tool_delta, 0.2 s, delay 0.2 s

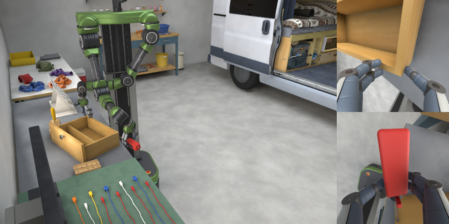R -264 959 1543, -4 100 4, -68 0 -73, 34, tips 0 -22 142, 12 29 148, -12 29 148. L -635 937 1893, 33 88 -35, -66 48 58, 45, tips 0 31 146, 12 -33 146, -12 -28 147. Base. Camera 1045, 0 43 90, 100 1 0

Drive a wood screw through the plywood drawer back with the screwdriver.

R485500505498497500485t500539477i500461483m500462483 L495497516498498501485t500468488i500539489m500500500 B500500500
